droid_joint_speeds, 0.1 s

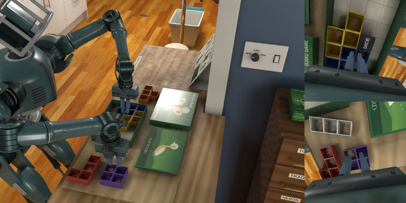R joints 115 43 -120 93 -66 72 -48, 497 -210 74, 1 14 -99, 100 1 1, 24. L joints 118 38 -122 111 -71 63 -27, 422 134 48, 1 -13 -99, -100 -1 0, 11. Torso joints 347. Base. Camera 846 -1043 992, -20 79 -58, 97 25 1

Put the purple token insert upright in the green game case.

[-0.13, 0.00, -0.04, 0.01, -0.09, -0.13, 0.00, 0.78, 0.14, 0.07, 0.11, -0.07, 0.18, 0.27, -0.13, 0.90, 0.000, 0.000, 0.000, 0.00]
